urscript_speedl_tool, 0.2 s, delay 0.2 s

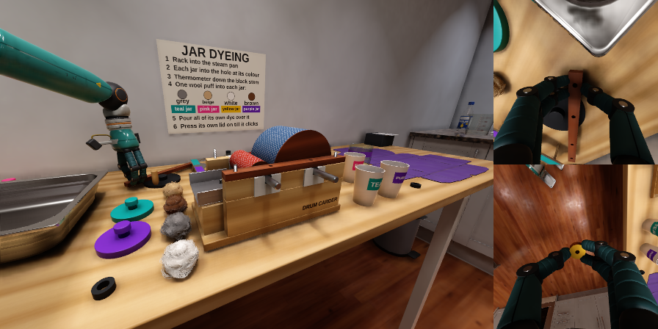R 344 19 129, -1 100 2, -22 -2 97, 13, tips 0 -15 144, 12 16 146, -12 14 146. L -339 198 493, 10 99 -6, -86 12 50, 13, tips 0 14 144, 12 -16 146, -12 -16 146. Base. Head 27 17. Camera 1083, 0 30 96, 100 0 0

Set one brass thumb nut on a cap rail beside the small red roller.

speedl(in_tool([0.000, 0.000, 0.000, 0.00, 0.00, 0.00]), a=5) # right
rq_move(255) # right
set_thumb([0.000, 0.000, 0.000]) # right
set_index([0.000, 0.000, 0.000]) # right
set_middle([0.000, 0.000, 0.000]) # right
speedl(in_tool([0.000, -0.008, -0.074, 0.00, 0.00, 0.00]), a=5) # left
rq_move(255) # left
set_thumb([0.000, 0.000, 0.000]) # left
set_index([0.000, 0.000, 0.000]) # left
set_middle([0.000, 0.000, 0.000]) # left
set_base([0.000, 0.000, 0.00])
set_head([0.00, 0.00])
